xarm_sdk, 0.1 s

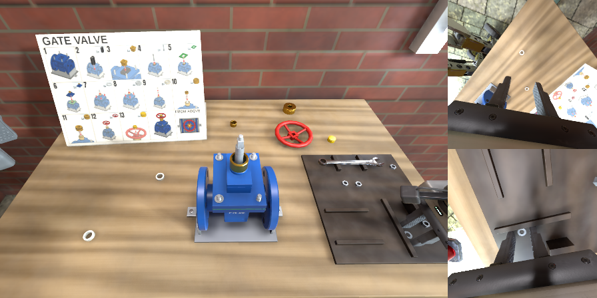R 287 -403 13, 0 0 -100, 100 1 0, 27. L 301 284 274, 0 0 -100, 87 50 0, 43. Base. Head 0 49. Camera 118 0 476, 66 0 -75, 0 -100 0
right.set_servo_cartesian([286.8, -403.1, 12.9, 179.7, 0.0, 90.3])
right.set_gripper_position(211)
left.set_servo_cartesian([301.1, 283.7, 273.6, 179.9, 0.0, 119.8])
left.set_gripper_position(330)
base.move(0.0, 0.0, 0.0)
head.move(0.0, 48.7)

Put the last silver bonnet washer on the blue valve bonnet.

right.set_servo_cartesian([286.8, -403.2, 11.8, 179.7, 0.0, 90.3])
